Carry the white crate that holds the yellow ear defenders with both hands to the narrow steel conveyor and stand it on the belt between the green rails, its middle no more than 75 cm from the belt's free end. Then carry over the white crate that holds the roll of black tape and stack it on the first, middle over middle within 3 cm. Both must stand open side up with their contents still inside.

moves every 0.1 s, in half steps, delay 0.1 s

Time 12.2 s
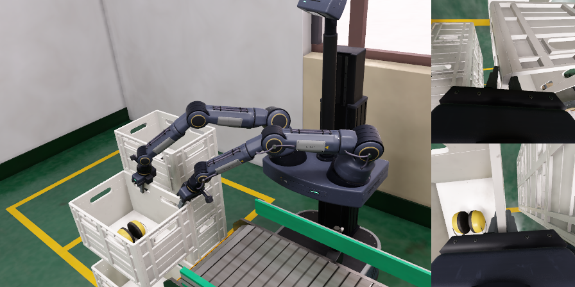C529 R386771641477595521567499574012e465671626 L436763595451584522433480428020e537682576

R503454500e498468503 L498458496e499458514
R502456501e499470504 L497462498e501462516
R502458501e498470503 L497462498e502464514
R503460500e496472505 L498466496e499464514
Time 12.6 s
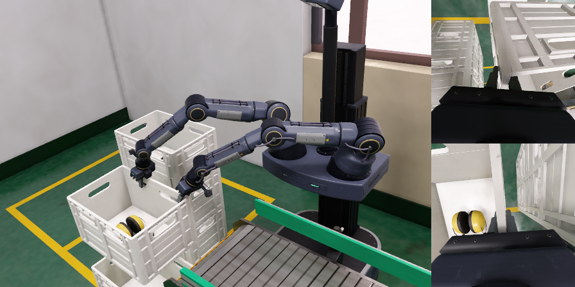C529 R386763641477595521567499574012e465663626 L436756595451584522433480428020e537674576

R503468500e495476504 L498472496e499470514
R503480500e496490505 Le499484514
R503488500e498500503
Re498504503
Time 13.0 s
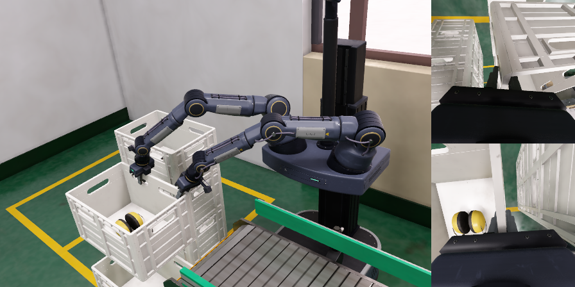C529 R386759641477595521567500574012e464658626 L436752595451584522433480428020e537669576

L498490496
hold
hold
R508478496 L502484491
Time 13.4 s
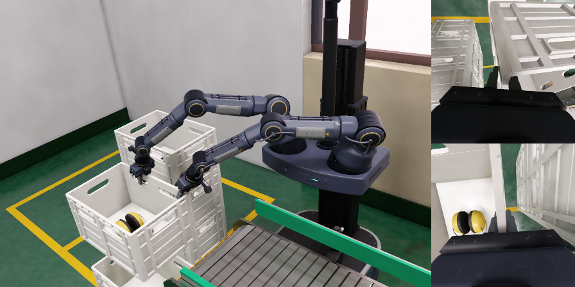C529 R386759641478595521567499574012e464658626 L436752595451584522434480428020e537669576

R516464489 L511470486492498511500
R526444479 L521450476493498510500
R537430471496504502500 L532434467
R545414464 L540420460494500508500
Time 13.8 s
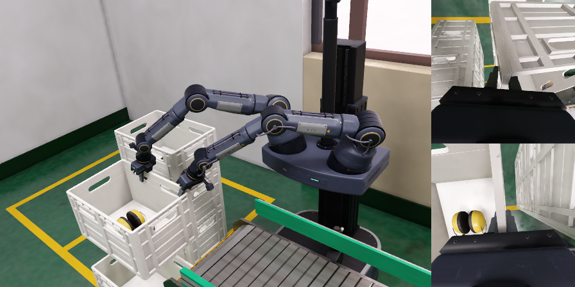C529 R390752638478595522567499574012e466652624 L440745592451584523433481428020e538661574

R549408462495504504500 L544414458
R552406461 L545412457496500509500
R553406463496504502500 L547410455497500508500
R555404461 L545408454495500506500
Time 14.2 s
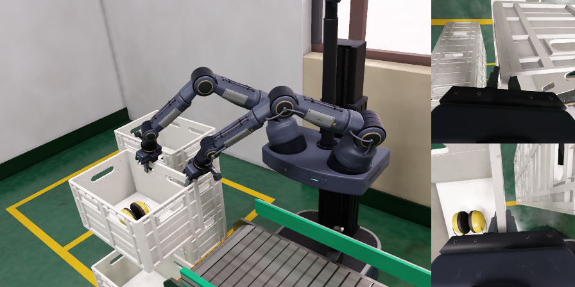C529 R401735630477595522568500573012e476633620 L450728583453584526432484429018e545640566

R552406461496504502500 L545412457495498506500
R553404460495504504500 L547410455495498506500
R554404458495504504500 L549410455495500506500
R555408457 L549414452495500506500
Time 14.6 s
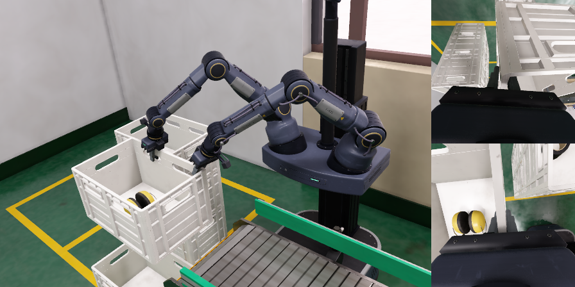C529 R412716621477595522570500572012e489618618 L461708573456585529431488429016e556624558

R555410457 L551418453495500506500
R557410455495502504500 L552416451
R557414455 L553420453495498506500
R558416453495502504500 L555422451495498506500
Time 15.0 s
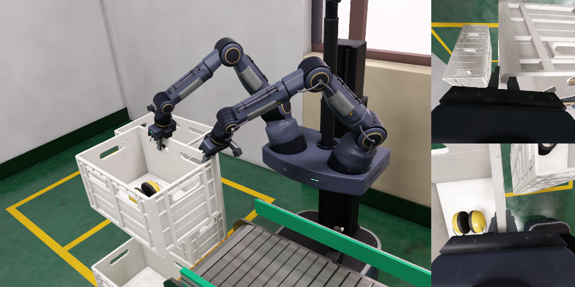C529 R424698611477595522570501571012e503607619 L472691563458585532430492429014e569613552

R560416450 L557422448495498506500
R563418447 L561422446495498506500
R564420445 L564426445495498506500
R567426445 L564430445495498506500
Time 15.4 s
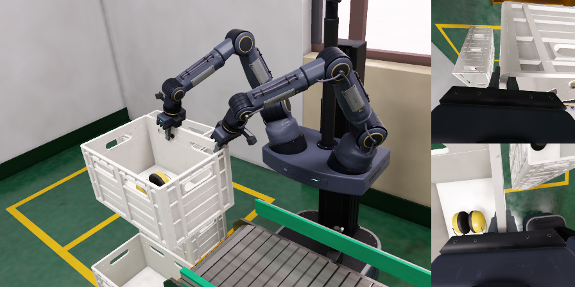C529 R437682600477595522570501571012e514600624 L485675553460585535429496429013e582605547

R566430442494500505500 L567436445496496505500
R567434438 L569440442496496505500
R568438436494498505500 L572444441495496506500
R573446433 L577452438495496506500
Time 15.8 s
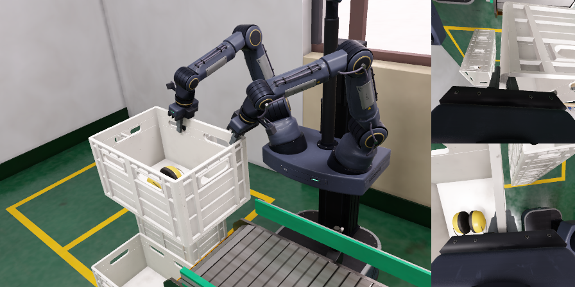C529 R451669588477595522570500572012e521597627 L500662540461585536430498428012e595600544

R575458431 L578464436495496506500
R577468428494498505500 L579474432
R581478426 L581484429494496505500
R581490426 L582494431
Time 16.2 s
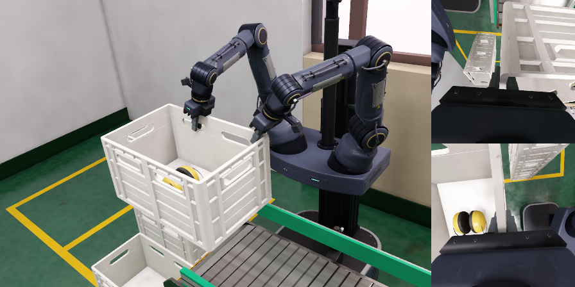C529 R468662573477595522569500573012e526596625 L517655526461585535431499427012e609598542

R581498426 L580502430492496507500
R579506429492500504500 L579510432
R579512429 L577516431
R579518429 L577522431
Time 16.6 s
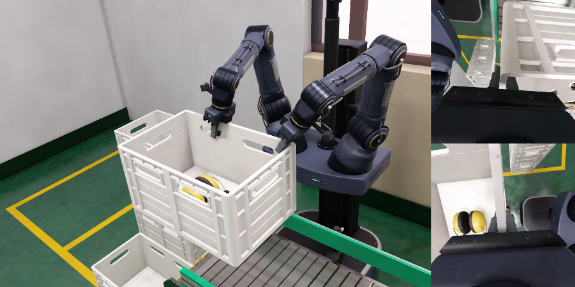C529 R485664557476595522568500573012e531596617 L535657511460585535432498427012e619598540

R577522431 L576526432
R576526432 L576532432
R572530434 L571534436
R572532434 L569538435
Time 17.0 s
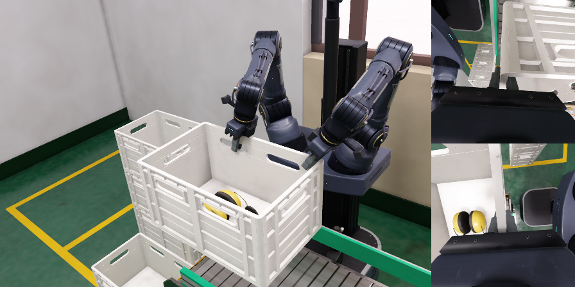C529 R502671543476595522568500574012e537599605 L552665496460585535432498427012e622599538

R573536433492500504500 L572540434
R572536434 L571538436
R572536434 L571540436
R571536436 L569540435494498505500
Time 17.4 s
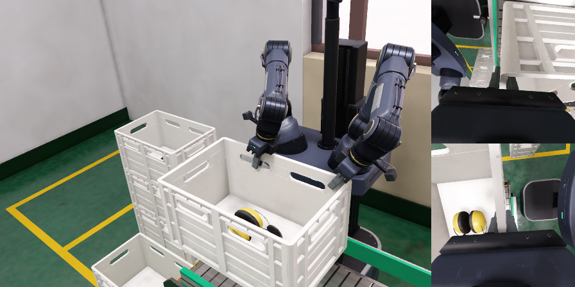C529 R518681528476595522568500574012e544605592 L568674482460585535432498426012e622601532

R571538436 L568540436
R570536437 L567540438
R566534439 L565538441
R560534447 L557538448
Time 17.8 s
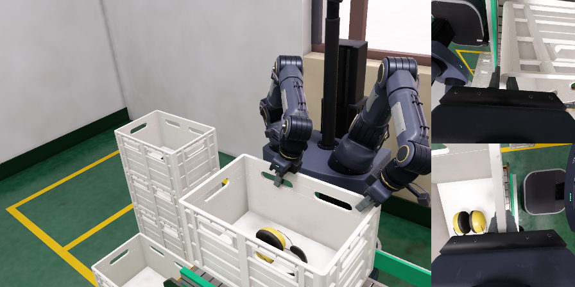C529 R533691514476595522568500574012e551616579 L584685468460585535432499426012e620607522

R552538454 L549540455
R538538466 L535542466
R525540476 L524544478
R513534490 L511538488
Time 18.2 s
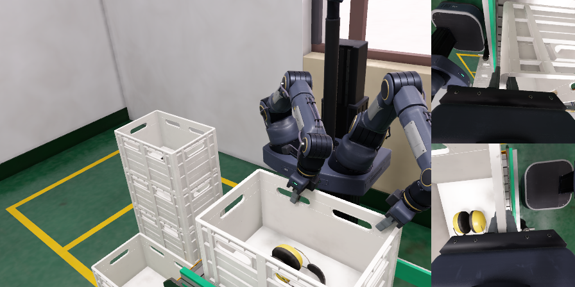C529 R543700505476595522568500574012e557627570 L593693459460585535432499426012e620614512

R505526496 L502530497492498507500e492512487
R500516500 L500522500e492508491
R500510500 L497512500e500506493
R500504500496502502500 L497506500494498505500e505504494
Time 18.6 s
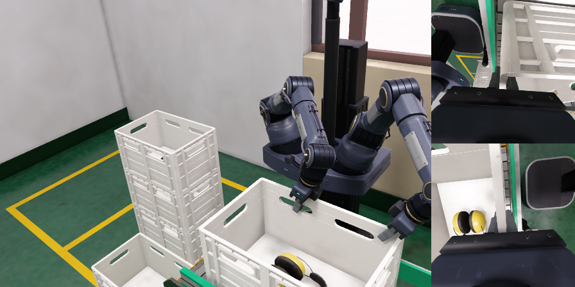C529 R544709504476595521568501574012e558631567 L595702458460585535432498426012e618618509

R502502501500502500500 L499506502499498502500
R500500503 L500506503
L500506503500498503500
hold
hold
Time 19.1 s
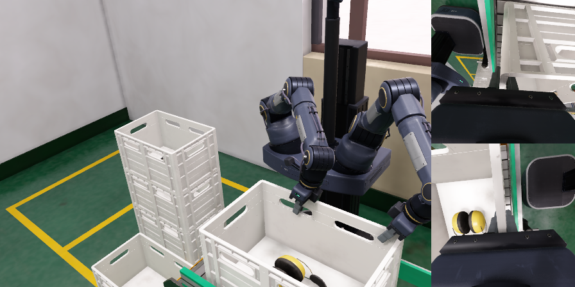C529 R544710504477595521568501574012e558631567 L595703458461585534432499426012e617618508

R500502503503500500530 L499506504503498500530
R500500503 L499504504
L499502504
R500498503 L499500504
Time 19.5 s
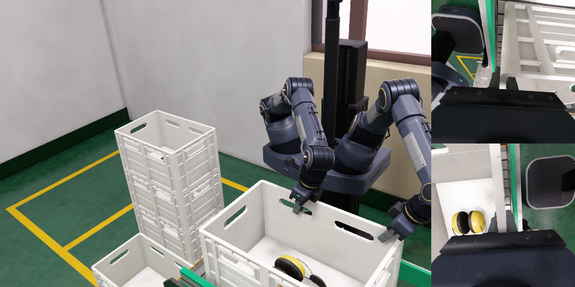C529 R544710504477595521568500574012e557632567 L595703458461585535432500426012e617619508

hold
hold
hold
L500496503
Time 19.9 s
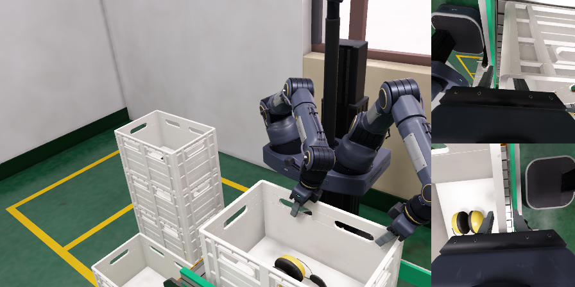C529 R545710504477595522568500574042e557632566 L595703458461585535433500426042e617619508

hold
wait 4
R498500506 L498498506
hold
hold
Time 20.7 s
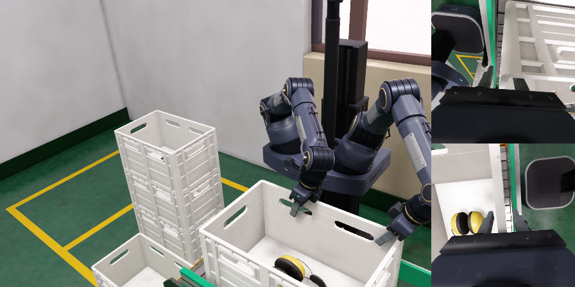C529 R544710504477595522568499574042e557632567 L594703458461585535433500426042e617618508

hold
R495480506 L499484502
R490458510 L499468502
R488436513 L499450504
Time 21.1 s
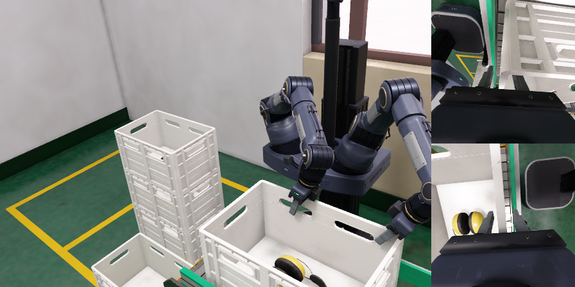C529 R544707505477595522568500574042e557631567 L594701458461585535433500426042e617618509

R484422518 L498440506
R478412526498498499500 L494432511500504500500
R471412538497492498500 L487432520498508499503
R459432557497484498500 L470444543496516499500
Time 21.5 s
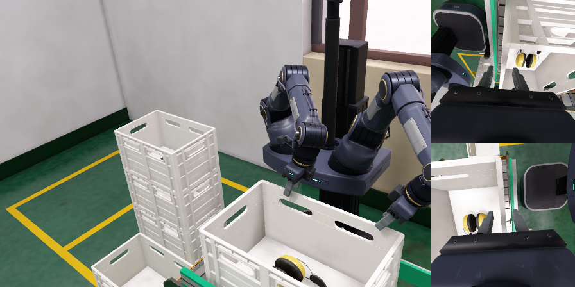C529 R539690509477595521567500575042e555623573 L593688459462585536432500427042e618614513

R448452576496476495503 L455458563494526501506
R443470585494470491500 L445470573493530500500
R444480588494468491505 L441478578493532500503
R447490587496468492500 L441484581492532501500
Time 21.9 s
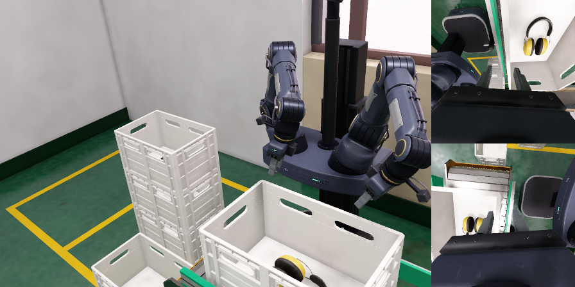C529 R528681525479597513551500586046e548606591 L583680473469587538419497441051e619607522

R445496589496466492500 L439490584493532502500
R445502589497468490500 L439494584493532502500
R448510589497470490500 L439498584493530502505
R447516590497470490500 L439502584493530502500
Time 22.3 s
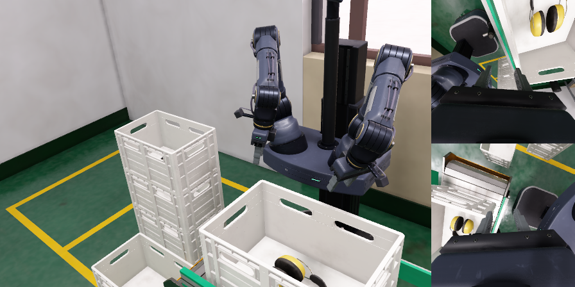C529 R516681544483599505528500596047e537597612 L570678491478589540407493463056e620601531

R449518591499472492503 L439504584493528502500
R450524590499472492500 L437508583495528504500
R452528587499472492505 L439510584495526504505
R452530587502474491500 L439514584495526504500
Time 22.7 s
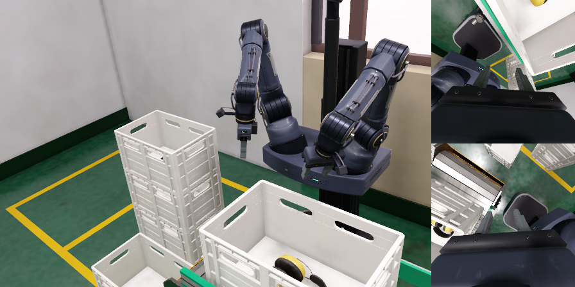C529 R505686564490599500506501600047e528595631 L556680509484591539402490485061e619599536

R451532588502474491506 L439516584494526505500
R451534588502474491500 L439518581494526505500
R454534588500474493500 L441516581496524505504
R455534586502476494500 L441518581496524505500
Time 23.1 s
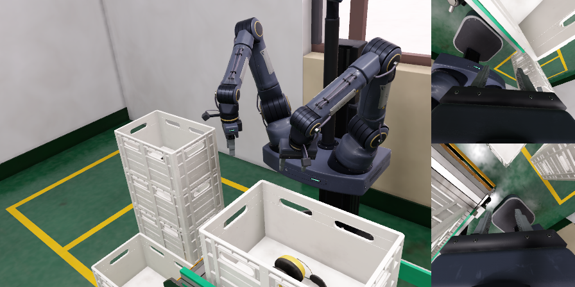C529 R494694583497600499486500599053e524596644 L542684527490592538401487505065e614599538

R454534588502476494500 L440522583496522505500
R454532591503476492500 L439524581496522505500
R454530591503478492503 L440524580498522506504
R455530589504478495500 L441526578498520506500
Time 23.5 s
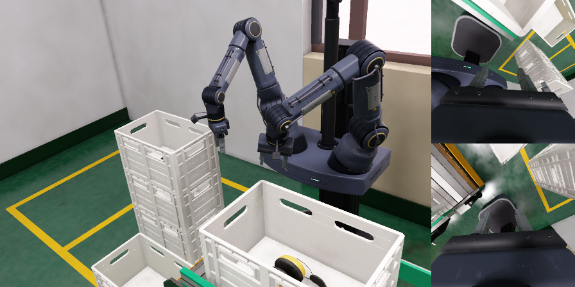C529 R483702602503600500468501595053e523597650 L529689545494593537404484523069e603600539

R456528592504478495500 L441526578498520506500
R456526592504478495500 L442528577496518505500
R456524592504480495500 L441530575496518505503
R456524595504482495500 L439532577498518506500
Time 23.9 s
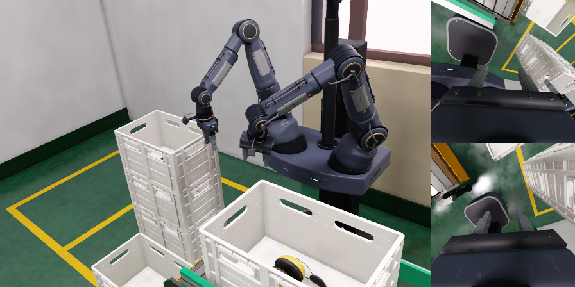C529 R473708623507600503453501588056e521597650 L515695562496593535409482537072e589603543

R459522591504482498500 L442532574498516506500
R459520594504482498500 L443534575499516504500
R458520596504482495503 L443536575499516504500
R456520595504484495500 L442536574499514504500
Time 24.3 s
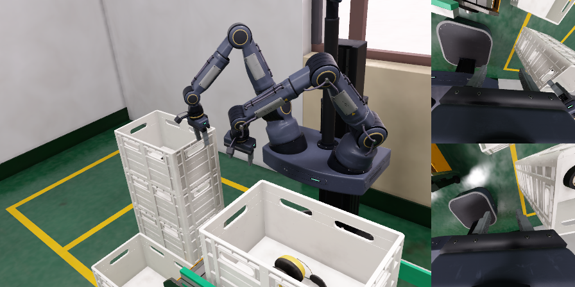C529 R463713643510599506442501581056e514599645 L502703579498594535415480549072e573610549

R457518593504484498500 L443534572499514504504
R461518595504484498500 L442536574501514506500
R462518594504484498500 L442536574501514506505
R463516582504486498500 L449532564499512504500
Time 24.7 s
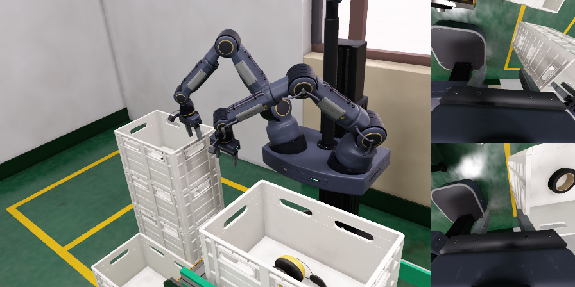C529 R454718665512599510433501574059e502605642 L488712595499594535422478558072e559620558

R466514575504488498500 L457528557499512504500
R475510556503490500500 L466520545499510504500
R484506541502492501500 L477514530
R494500521 L492506514500502503500
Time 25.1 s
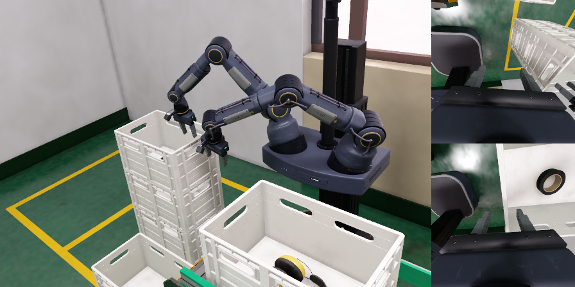C529 R447721679513598513427501568059e493612644 L479717607500594534428477565077e550631567

hold
L501498498
hold
hold
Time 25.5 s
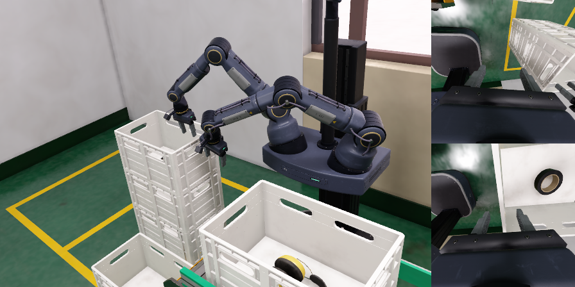C529 R446721681512598513426500567059e492613645 L478718608499594534428476565077e548633568

hold
R502498497 L504498498
R504498495
L504498498
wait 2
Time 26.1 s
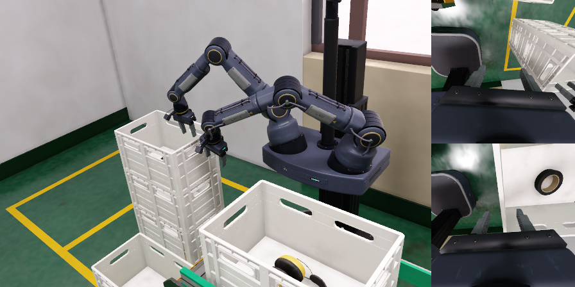C529 R446721680512598513426500567059e492612645 L478718608499594534428476565077e549633568

R503510500500500500497
R503526500499500502491
R503542500495500504500
R501554498494500505483
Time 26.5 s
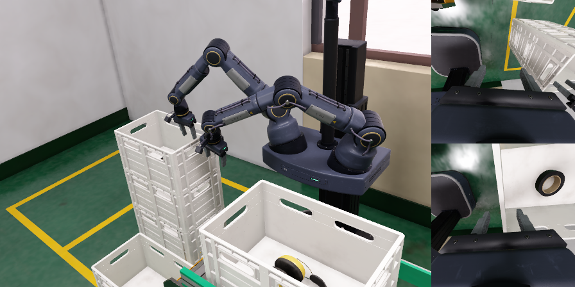C529 R446726680511599512426500567059e491614645 L478718607499594534428476565077e549633568

R501564498495502506500
R500562500495500506492
R503552500495500504500
R503540500496500505491
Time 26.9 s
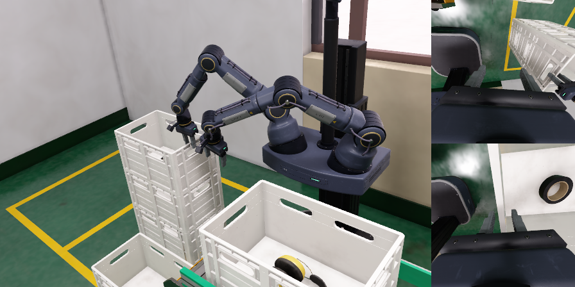C529 R446740680508599508426501567037e485620648 L478718608499594534428476565077e549633568

R503524500498500503500
R503510500
R500502500
hold
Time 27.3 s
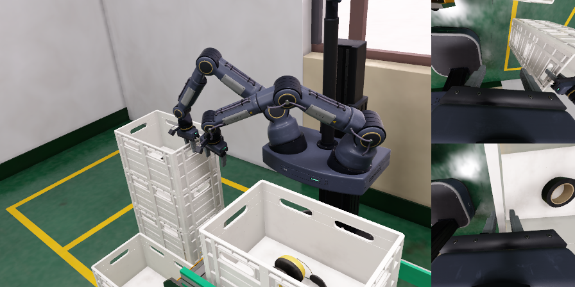C529 R446745680507600506426501568028e482624650 L478718608499594534428476565077e549633568

hold
R503498500500500500472
hold
hold
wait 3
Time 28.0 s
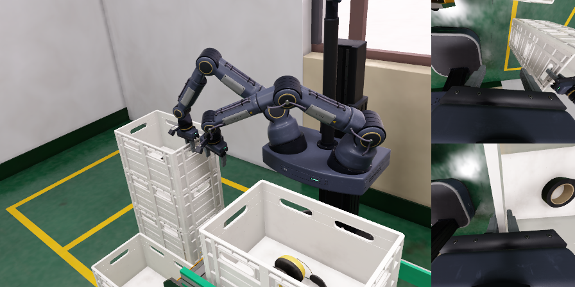C529 R446745680507600506426501567012e482624650 L478718608499594534428476565077e549633568

hold
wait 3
R499494502
R498488503497500498500e497502498
R495478506495500496500
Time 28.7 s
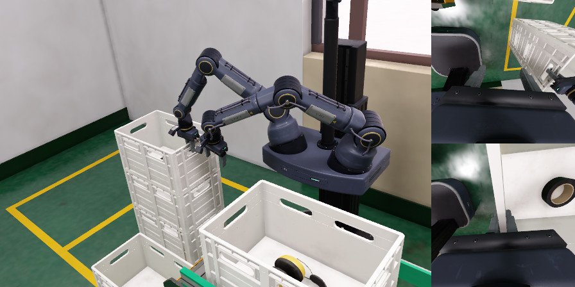C529 R446745680506600507426500567012e482624649 L478718608499594534428476565077e549633568

R499472504495500496500
R518474486495500496500
R539478465495500496500
R555482451
